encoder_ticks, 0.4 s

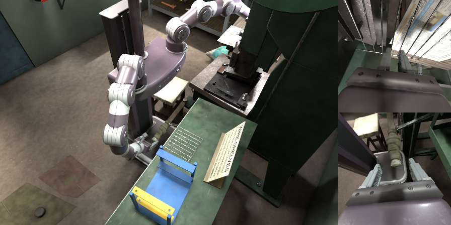R joints 64 97 17 86 32 38 -12, 154 -215 662, -4 82 -57, 100 5 0, 75. L joints 65 65 17 42 36 42 -75, 408 716 915, 50 12 -86, -24 97 0, 24. Torso joints 746. Base. Camera 623 -704 1786, -35 51 -79, 82 57 1
2779,3147,2237,3029,2410,2478,1907,75,2785,2784,2237,2522,2463,2530,1190,24,746,0,0,2048

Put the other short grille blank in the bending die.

2779,3147,2238,3029,2410,2478,1906,75,2721,2750,2258,2580,2386,2491,1278,0,746,0,0,2048
